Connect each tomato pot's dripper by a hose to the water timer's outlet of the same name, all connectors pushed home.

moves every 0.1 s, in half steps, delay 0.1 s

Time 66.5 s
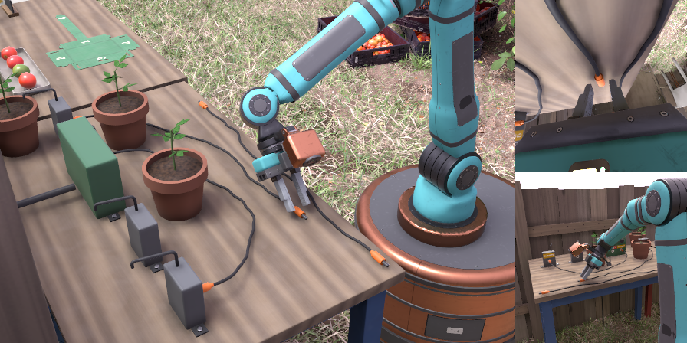C534 R517710521535577447583500555030

R501514502
R500510500
hold
hold
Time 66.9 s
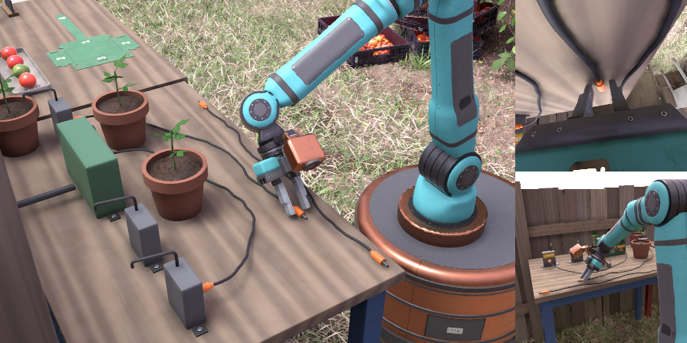C534 R517712521535577447583500555030

R503498501500500500470
hold
hold
hold
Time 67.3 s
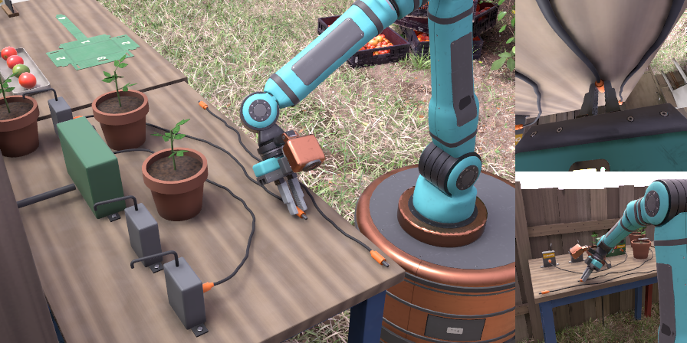C534 R517713521535577447583500555013

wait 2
R499486503500502500500
R496472509500506500500
R487452518500514500500
R479440529500520500500
R468430542500528500500
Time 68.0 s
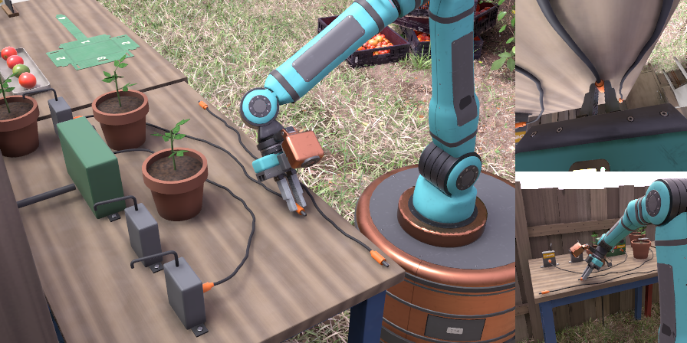C534 R516710522534577446585500553013

R458422553500534500500
R445416563501540502500
R436414567501544502500
R427414567501546502500
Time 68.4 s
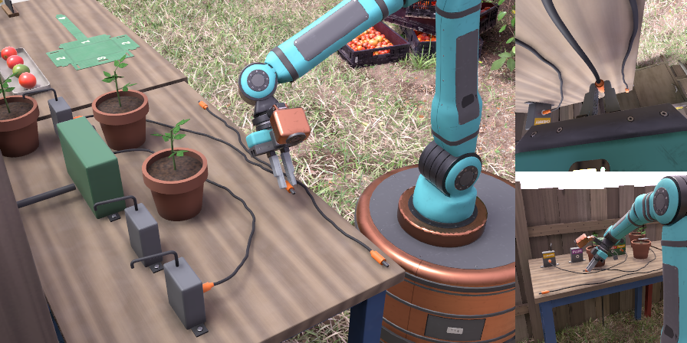C534 R510699529525577441592499538013

R422416567500548500500
R417420566500548500500
R413422563499548503500
R409428559499548503500
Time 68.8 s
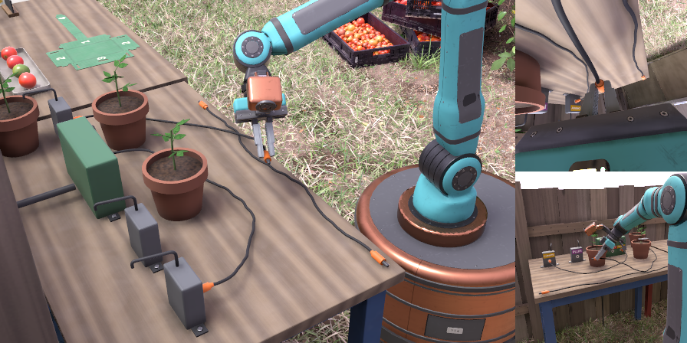C534 R500687538512577437599499517013

R405432556499550503500
R403438553501550502500
R400444550501550502500
R396450547501550502500
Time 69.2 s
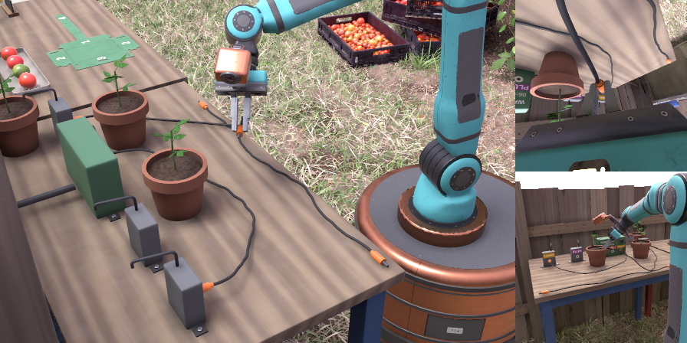C534 R483675549493577436599499488013

R392458545501550502500
R388466540498552501500
R386476537499552503500
R382488534499552503500
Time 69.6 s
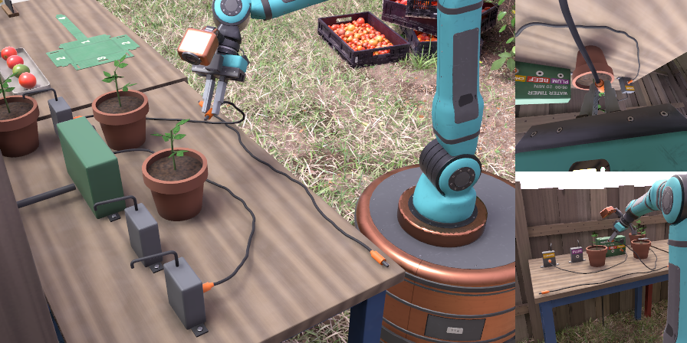C534 R467668556476577441592499462013

R381500531501550502500
R378512525501550502500
R378528521501548502500
R377546515501548502500
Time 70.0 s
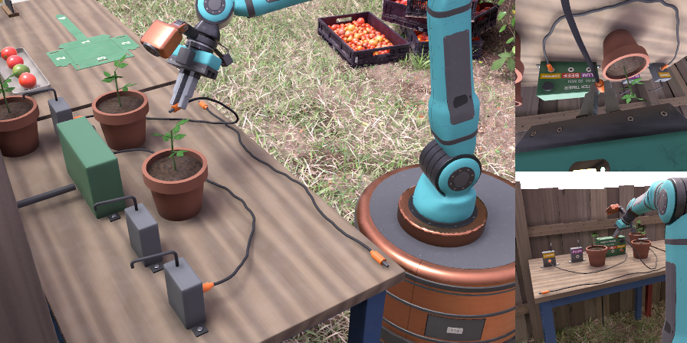C534 R448668561461577449579499438013

R381562510501544502500
R394576504501538502500
R409582498501532502500
R431580493501524502500
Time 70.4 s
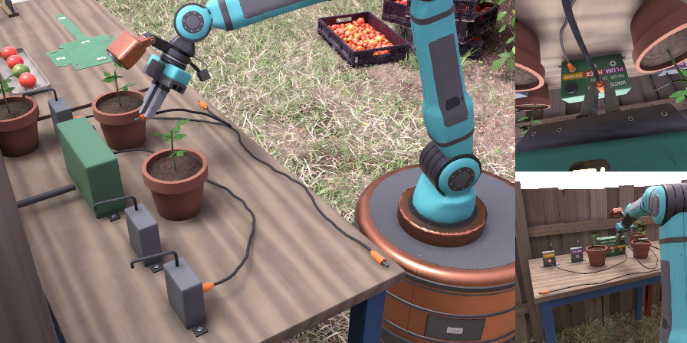C534 R429676563450577460561499421013

R451574492501516502500
R469558492501510502500
R481542494
R491524496
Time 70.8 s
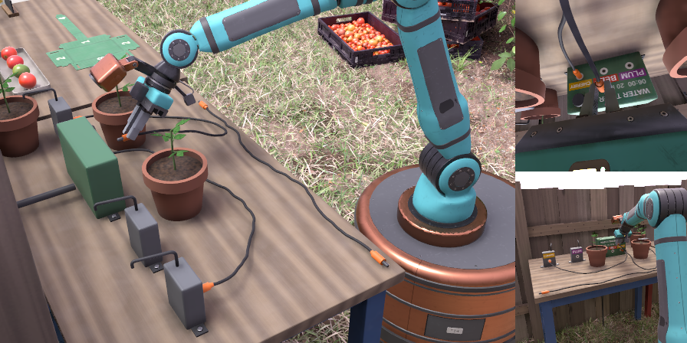C534 R419688563445577466552500415013

R498512496
hold
hold
hold
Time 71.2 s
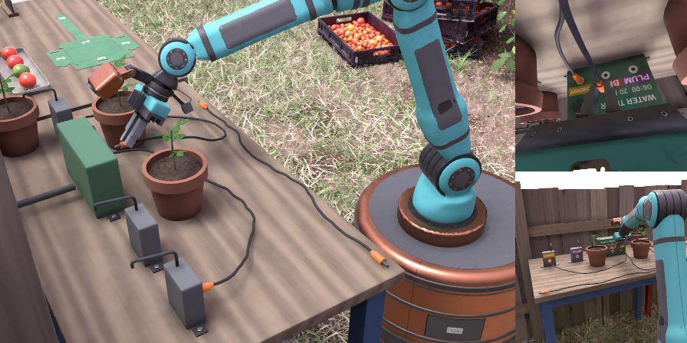C534 R418691562445576467551500414013

hold
R501510497
R501524493
R497544486501500497500
R495552482
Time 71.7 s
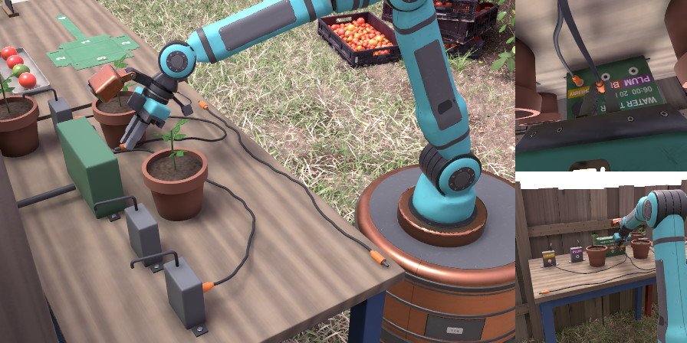C534 R418694561445576467551500414013

R490552480
R488546481
R485532483
R485518485
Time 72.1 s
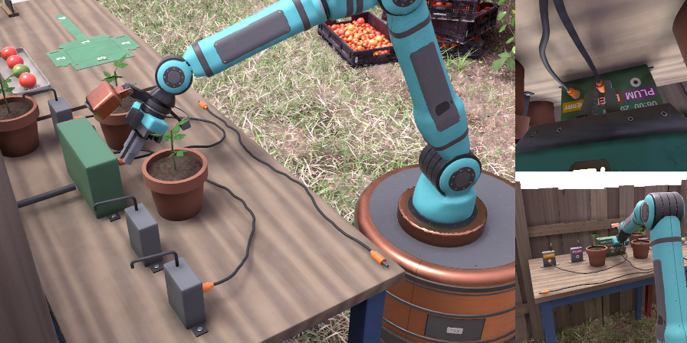C534 R416702558446577467551500414013

R487506489
R488502490
R488500490
R488498490
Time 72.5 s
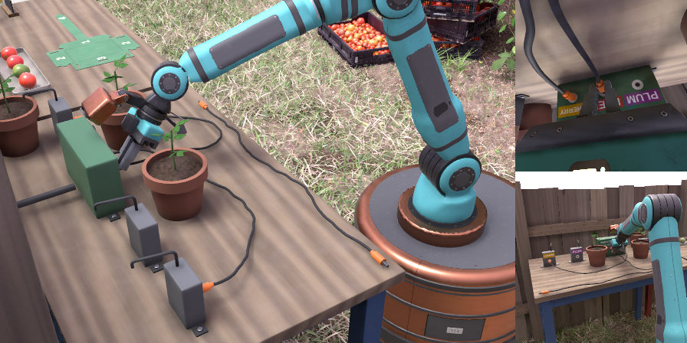C534 R414704557446577467551500414013

R488496490
R488496490
hold
R492498493499500503500
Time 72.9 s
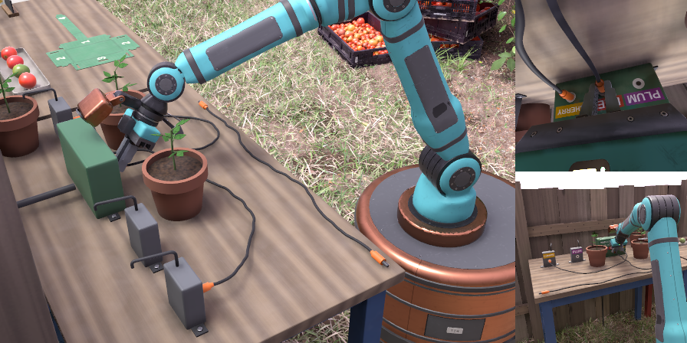C534 R412704556446578467551499414013

hold
hold
hold
hold
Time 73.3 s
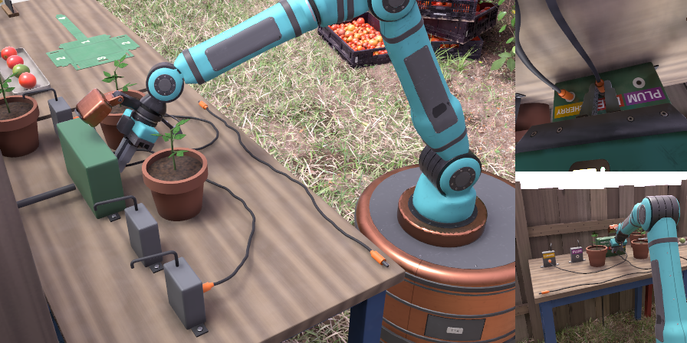C534 R411704555446577467551500414013

R495498494
R492498493499500503500
R488498490
R485498488
R482500487498500505500
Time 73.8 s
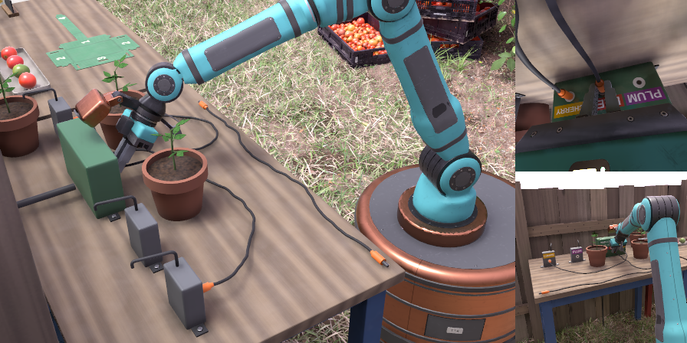C534 R411704555446578467551500414013

R481500485
R478500484
hold
hold
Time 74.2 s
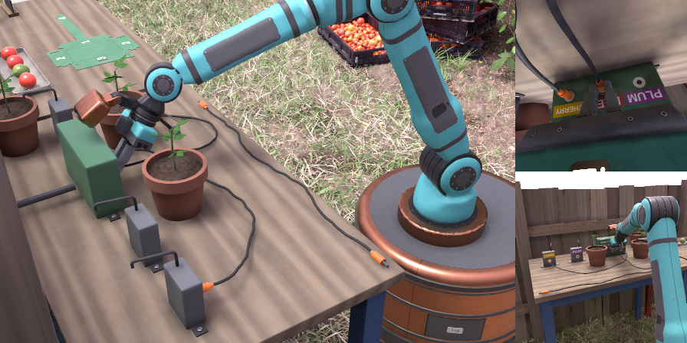C534 R411704555447578468551500414013

hold
hold
hold
hold
hold
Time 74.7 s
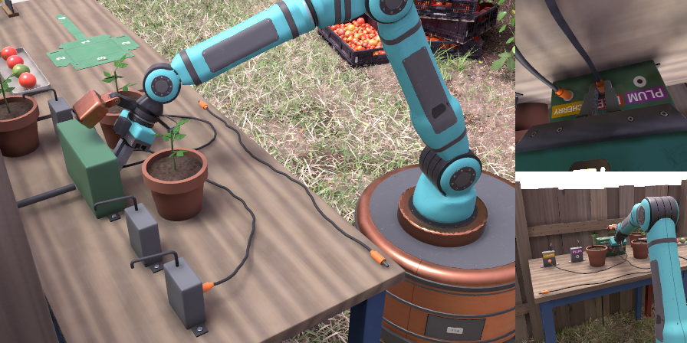C534 R410704554446578468551500414013

R492498493
R498496496499500503500
R502496499500500500500
R505494502
R505494502502500499500
hold
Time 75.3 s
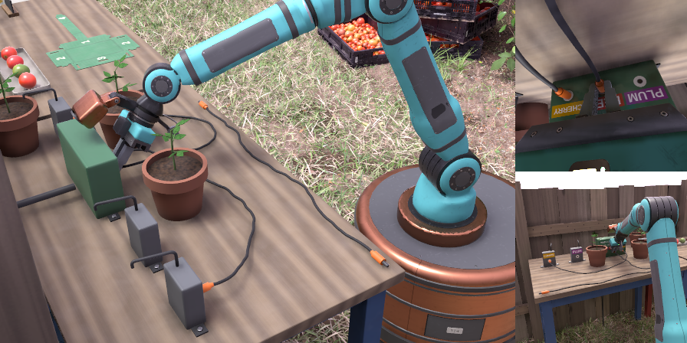C534 R410704554446578468551500414013

hold
R505494502500500500500
hold
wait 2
R503496501
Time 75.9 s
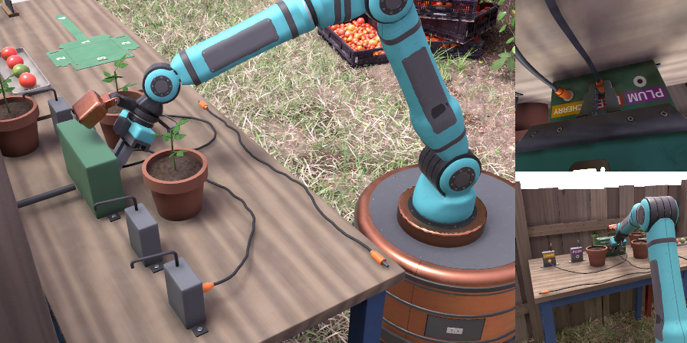C534 R410704554446578468551500414013

hold
hold
hold
R502496499
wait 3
R503496501500500500517
hold
hold
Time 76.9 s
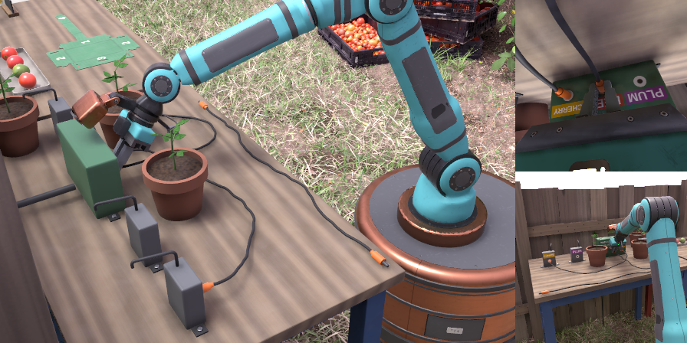C534 R410704554446578468551500414017

hold
R504494500
R513482504500498500500
R526466511500494500500
R545450522502488499500
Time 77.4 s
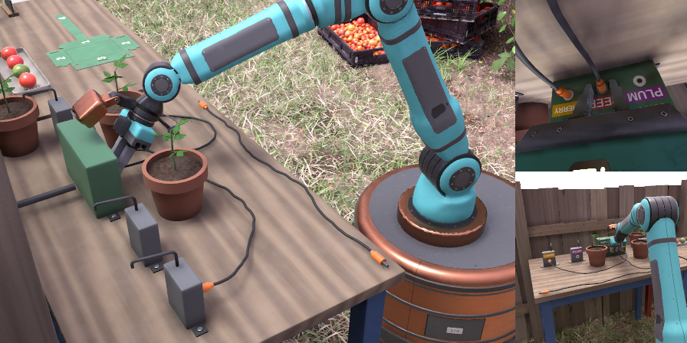C534 R410703555447578468552500414030

R566440527502482499500
R591436532502474499500
R613438531501468497500
R629442523501464497500
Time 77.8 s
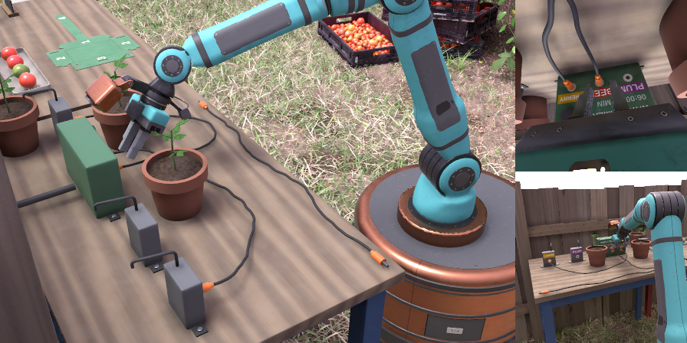C534 R420695559450579463560500420030

R639450511501460497500
R642460496501458497500
R643470484503458496500
R644478473503456496500
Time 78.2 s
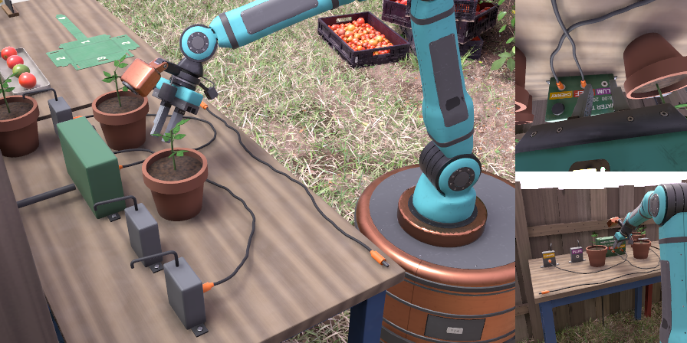C534 R441687561460579454575500434030

R644484461503456496500
R641490451503456496500
R639496441503456496500
R637500433504456498500
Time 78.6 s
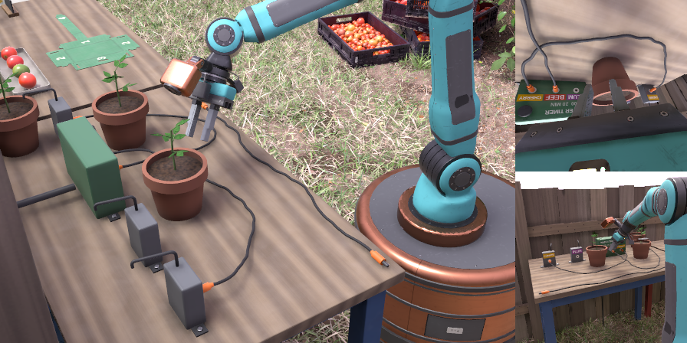C534 R463685555472581448588500453030

R633506426504456498500
R630506421504458498500
R628510417503458496500
R625514415503458496500
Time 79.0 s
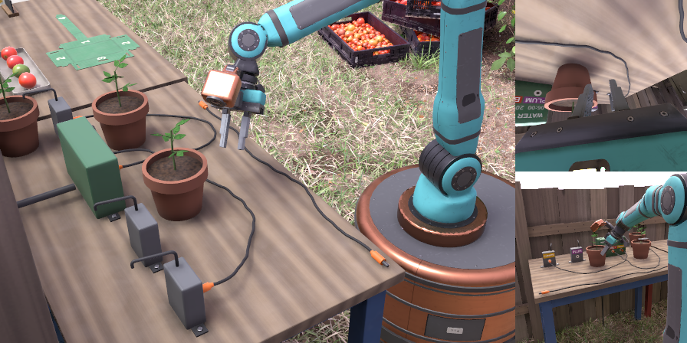C534 R480686545483582445596501472030

R623516411501458497500
R621518408502460499500
R618518407502460499500
R617520405504460498500
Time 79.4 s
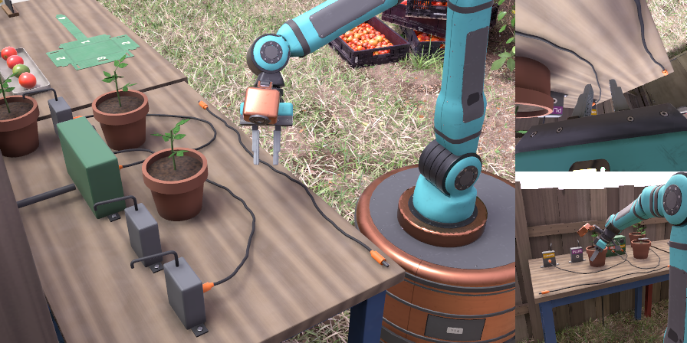C534 R501689530498583444600500496030

R615522404504460498500
R614524402504460498500
R613524401502462499500
R610526400502462499500
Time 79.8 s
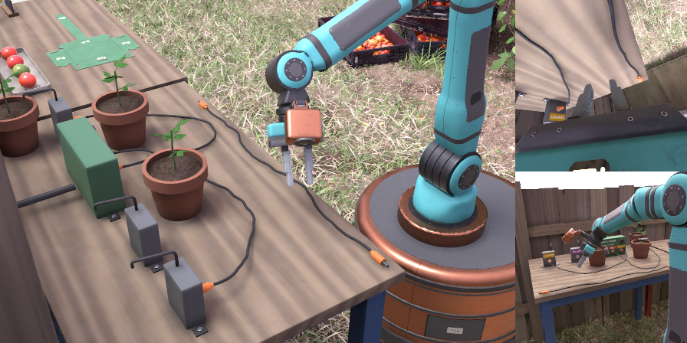C534 R519692516509584446599500517030

R610528400502462499500
R608532401502462499500
R608534403502462499500
R601536409502464499500
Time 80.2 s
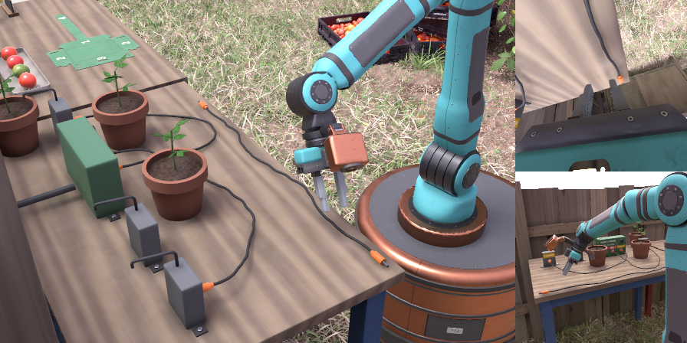C534 R536697501520584450593500537030

R592536416502468499500
R576536429500474500500
R561534444500480500500
R545530461500486500500
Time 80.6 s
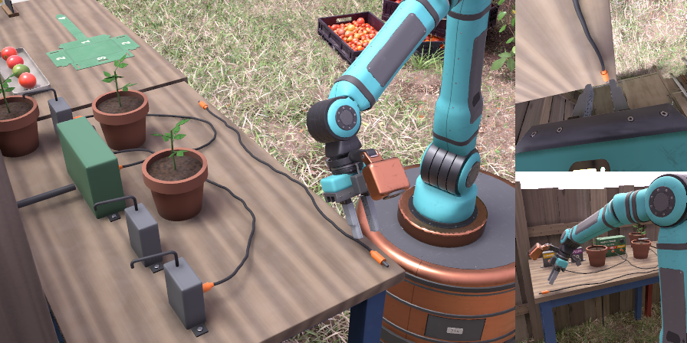C534 R549703488528585455586499552030

R529526474500490500500
hold
hold
hold
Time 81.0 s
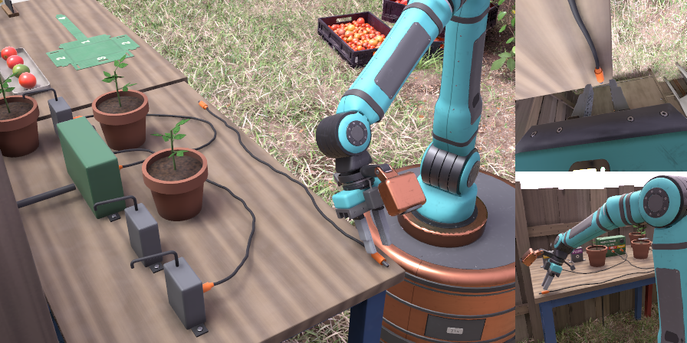C534 R554707483530585457583499556030

hold
R501498502
hold
R501500502
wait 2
R500498504
hold
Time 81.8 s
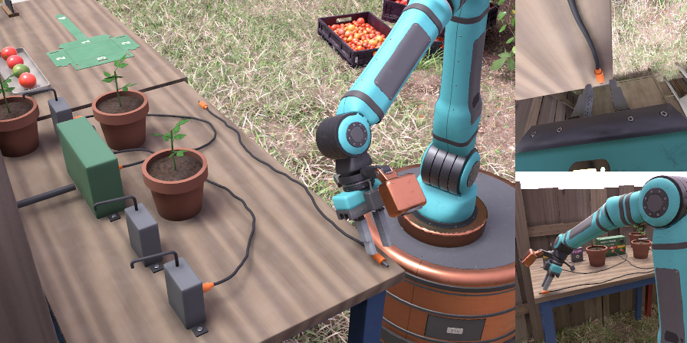C534 R554707483530585457583499556030

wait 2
R501498502
R501502502500504500500
R501508502500506500500
R501510502500508500500
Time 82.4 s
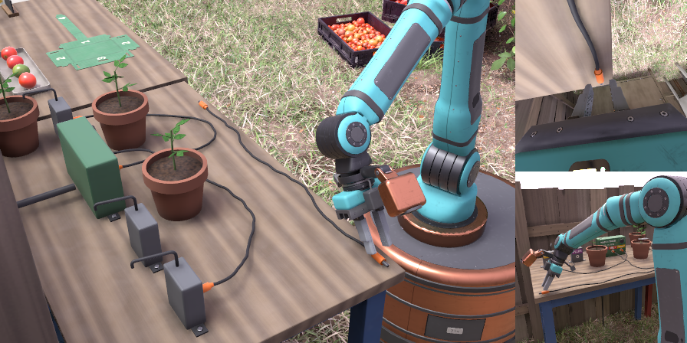C534 R554707484530585457583499556030

R499510503500508500500
R499510503
R499510503
R501512502
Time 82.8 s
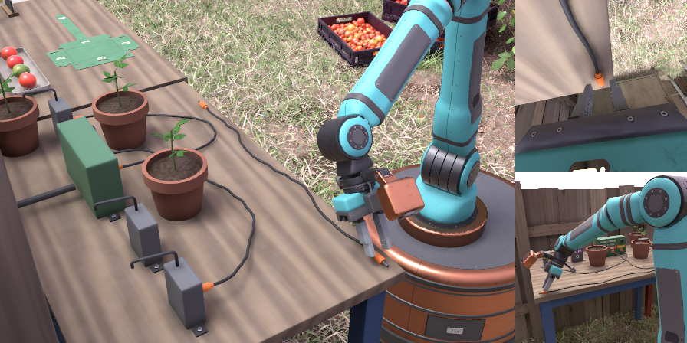C534 R554709484528585456585499553030

R501512502
R501514502
R501514502
hold
